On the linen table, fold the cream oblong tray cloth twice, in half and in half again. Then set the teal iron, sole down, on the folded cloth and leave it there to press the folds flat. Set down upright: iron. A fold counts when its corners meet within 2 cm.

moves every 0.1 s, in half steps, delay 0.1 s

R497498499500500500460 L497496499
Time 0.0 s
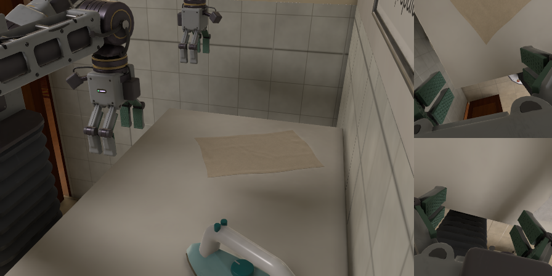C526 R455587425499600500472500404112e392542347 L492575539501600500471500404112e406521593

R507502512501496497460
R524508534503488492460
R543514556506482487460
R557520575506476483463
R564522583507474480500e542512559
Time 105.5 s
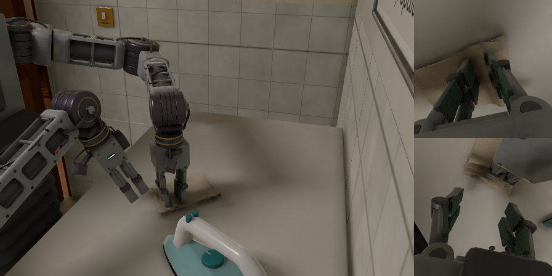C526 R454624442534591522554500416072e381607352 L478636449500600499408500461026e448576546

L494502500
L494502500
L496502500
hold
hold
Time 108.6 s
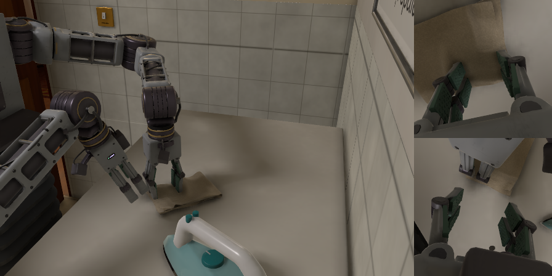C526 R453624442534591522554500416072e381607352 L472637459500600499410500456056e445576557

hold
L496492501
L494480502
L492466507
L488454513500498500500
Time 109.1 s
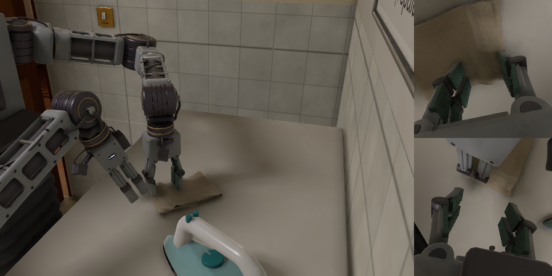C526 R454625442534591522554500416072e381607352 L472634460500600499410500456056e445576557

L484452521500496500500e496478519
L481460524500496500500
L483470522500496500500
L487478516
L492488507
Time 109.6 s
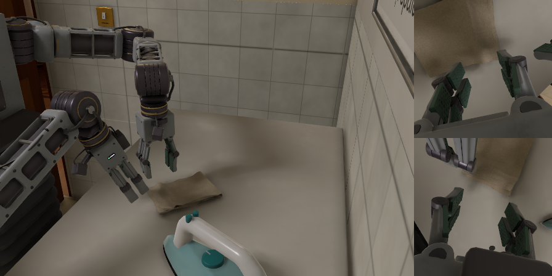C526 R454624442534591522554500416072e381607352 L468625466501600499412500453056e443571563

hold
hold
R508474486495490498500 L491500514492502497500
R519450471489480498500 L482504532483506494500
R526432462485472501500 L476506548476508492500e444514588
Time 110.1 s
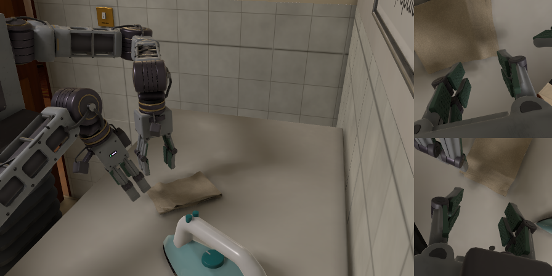C526 R455623441534592522557499418072e382606352 L467624467502600497411500454056e441571567

R529424459485466501500 L474508555472508489500e426524597
R532424455485466499500 L473508553472508489500e416524594
R533428453485466499500 L473508551472508489500e411508586
R533436453485464501500 L474508549474508489500e409488580
R534448450484462502500 L477506545477506490500e414472567
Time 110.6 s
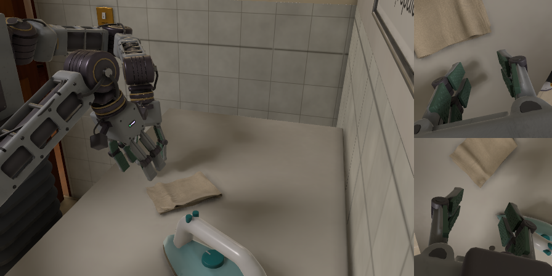C526 R465602428527595518581488443072e389592349 L460627483511595469408498462056e420574592

R536460448484462502500 L478504543477506490500e413462559
R539470444484458502500e514452497 L479502540479506491500
R547480437484450502500e510430488 L481502535482504492500
R551488431482446503500e507414484 L486500525486502492500
R549492427482446503500e508418493 L492500512
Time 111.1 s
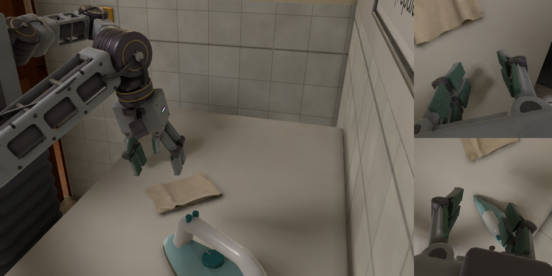C526 R477594413517598512598485484072e393577348 L455629494517585451406500467056e397562608

R548496430484446504500e510428503
R549498432487448505500e517448515
R548496435489448504500e523470527
R544496440490448506500
R544496440490450506500
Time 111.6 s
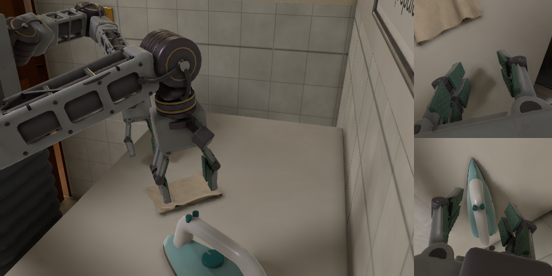C526 R490594396508599506595490531072e396560349 L455629495518585450406500467056e394560609

R540500442490452506500
R533500451491460505500
R525498465495470504500
R512498482496482501500
R500500496
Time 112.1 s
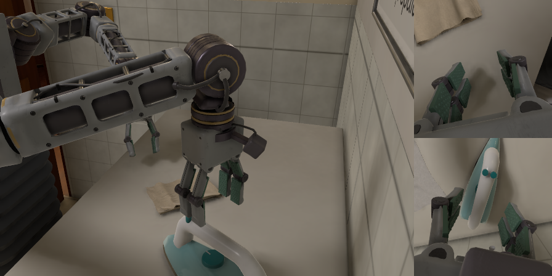C526 R501593381500600501574500567072e403555360 L455629495518585450406500467056e394559609

hold
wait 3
R496498500
hold
R495498498
hold
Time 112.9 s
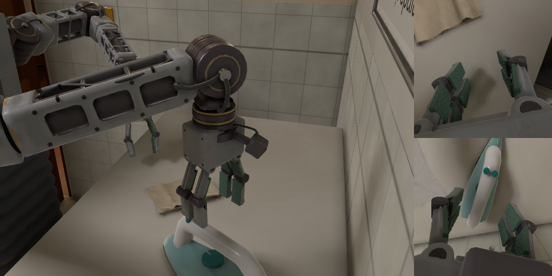C526 R501594381500600500573500568072e404555361 L455629495518585450406500467056e394559609

hold
L503500486508500503473
L510502475518498508500
L515504466527494509500
L518504463530494510500e595562440
L517504461531494509500e599544430
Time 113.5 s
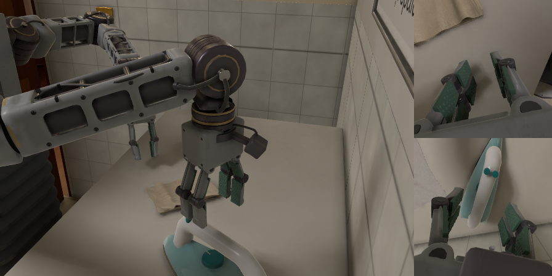C526 R501594381500600500573500568072e404555361 L457630490515591461406500465029e405569604

L518502459534494510500e605528417
L518504457534492510500e600518408
L518508459533492509500e591502403
L518512459535492508500e586490396
R496498500 L514512465531494507500e566492410
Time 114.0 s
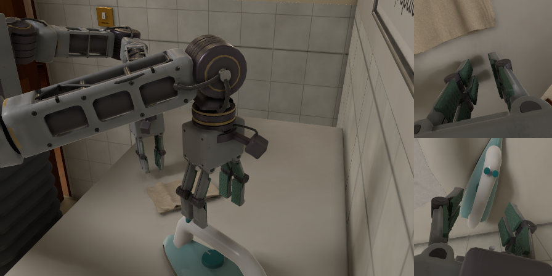C526 R501594381500600500573500568072e404555361 L463633479506599490409502459029e430575582

L509508473521496505500e544490431
L505504485511498502500e524494461
Le509500484
hold
hold
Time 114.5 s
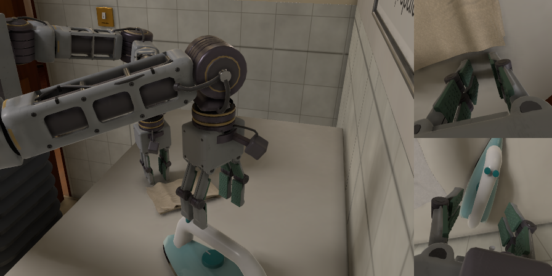C526 R501594381500600500573500568072e403555360 L466635473502600508410505456029e441573567

L500500496
L505500490501500497500
L506498487
L505496485
L505496485
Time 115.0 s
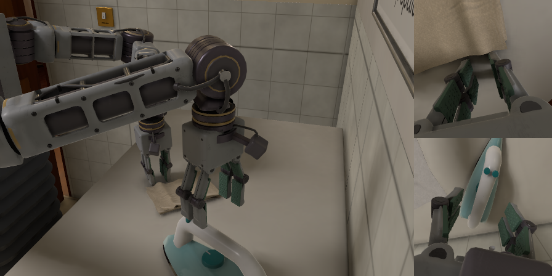C526 R501594381500600500573500568072e404555360 L467636472503600509410506457029e442573565

L504496488
hold
hold
L497498499
hold
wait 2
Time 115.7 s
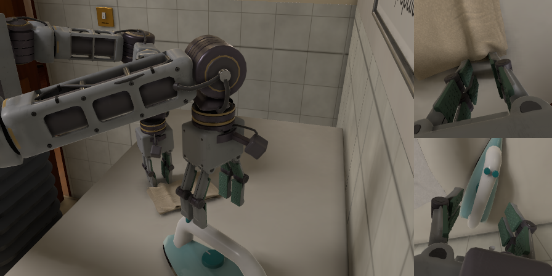C526 R501594381500600500573500568072e404555360 L468636469503600508410506457029e443574562

L498502501
L498506501499500503500
L498504501
hold
hold
L500504500500500504500
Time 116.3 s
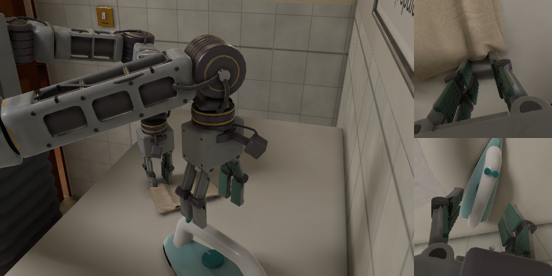C526 R501594381500600500573500568072e404555360 L468636469502600507410505457029e443574563

L502506499497500508500
L502506499496500506500
hold
L498506501
hold
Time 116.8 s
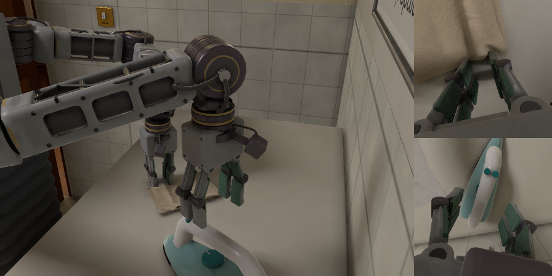C526 R501594381500600500573500568072e404555361 L469636469498600505410500456029e442574563

L496506500503500501521
L488508496
L480510493
L483508496
L489508498
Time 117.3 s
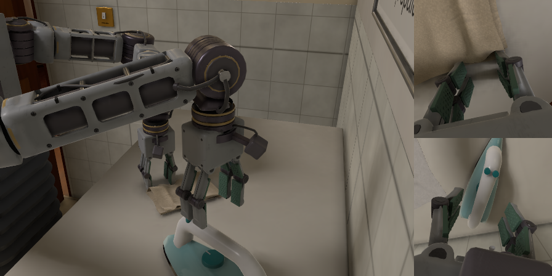C526 R501594381500600500573500568072e404555361 L467637468498600505410501456050e443575563

L494508500
hold
hold
L491510499501500504506
L490512497
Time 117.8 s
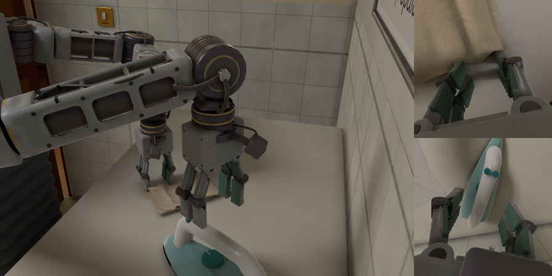C526 R501594381500600500573500568072e404555361 L466637468499600505410501456050e443575563

L491512499
L494510500501500502497
hold
hold
hold
hold
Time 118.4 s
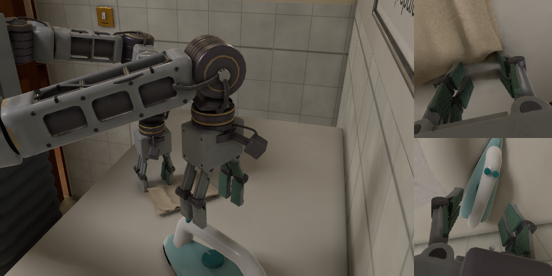C526 R501594381500600500573500568072e404555361 L466637467499600505410501456054e443575563

L496504501
L494500502
L490498512
L482496526
L474488544
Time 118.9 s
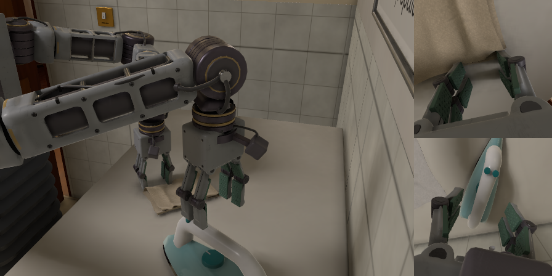C526 R501594381500600500573500568072e404555361 L465637469498600505410501456055e442575564

L470478556498500501500e473482553
L474480551486502497500
L483486539473506491500
L487490533470508488500
L491492521480504493500
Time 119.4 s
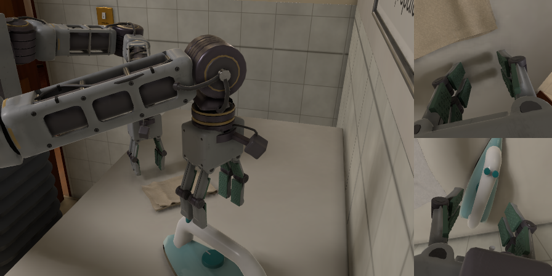C526 R501594381500600500573500568072e404555360 L459633482503600491409499459056e432572581

hold
L499498496500500500500
hold
hold
hold
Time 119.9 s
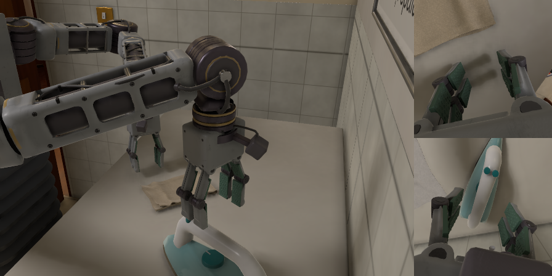C526 R502594381500600500573500568072e404555361 L458633483505599486408499460056e426571588

R496516500 L491480516497500499500
R496538500 L487462533495502498500
R496546500 L484458547488504496500e439486553
R497542499 L480460555483504494500e416488565
R496540500 L479464557482504492500
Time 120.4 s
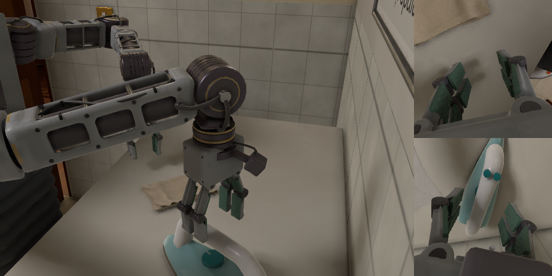C526 R501602381500600500573500568072e403558360 L456626492507597479408498462056e417568596

R496538500 L481470552482506492500
R497540499 L484472549479506491500
R499534496 L485476544482504492500
R497528499 L487480539485504495500
R497518499 L491484527490504495500
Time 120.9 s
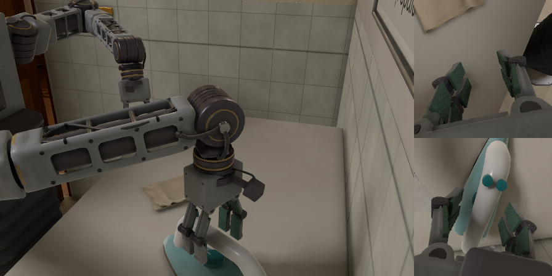C526 R501613381500600500573500568072e403564359 L451619506513591462406500466056e390557610

R497506499
hold
hold
hold
hold
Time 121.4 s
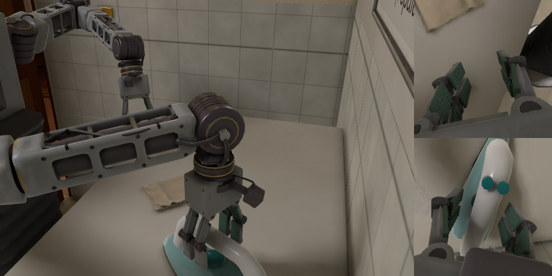C526 R502615381500600500573500568072e403565359 L451618508514590459405500468056e382554612

L496496500
R495496498 L493496498
hold
L497498499
R497496499
hold
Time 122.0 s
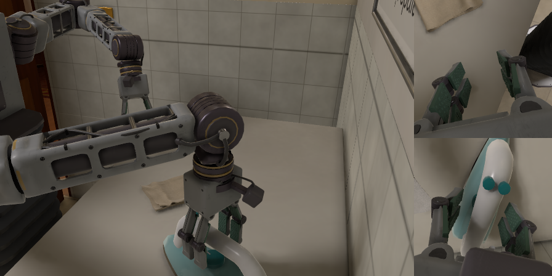C526 R501615381500600500573500568072e403565359 L451618508514590459405500468056e382553612

R496496500500500500460
R496496500500500500460
R497498497500500500460
R497498499500500500460
R497498499500500500460
R497496499500500500472
